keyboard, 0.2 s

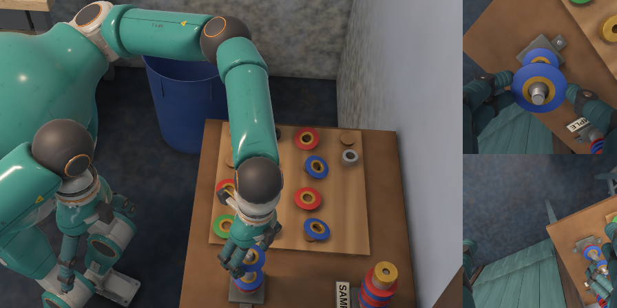R -196 789 433, 0 100 0, 47 0 88, 126, tips 0 -75 146, 12 74 147, -12 74 147. L 44 952 499, -2 100 -1, 75 2 66, 50, tips 0 34 145, 12 -33 146, -12 -33 147. Base. Camera 1089, 1 79 61, 100 -1 0

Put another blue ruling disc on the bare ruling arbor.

L> f27 x15
